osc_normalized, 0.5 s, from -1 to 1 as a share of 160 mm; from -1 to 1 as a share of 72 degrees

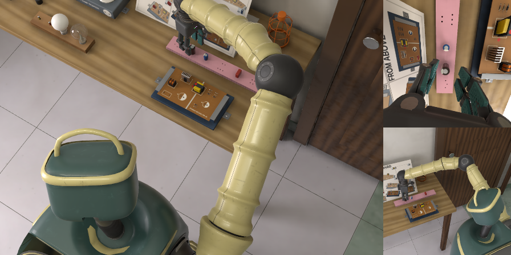R 748 238 878, -2 -1 -100, -97 25 1, 48. Camera -65 -340 2360, 33 25 -91, 52 -85 -5

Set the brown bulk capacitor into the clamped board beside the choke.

[0.030, 0.005, -0.020, 0.000, 0.000, -0.005, 0.15]
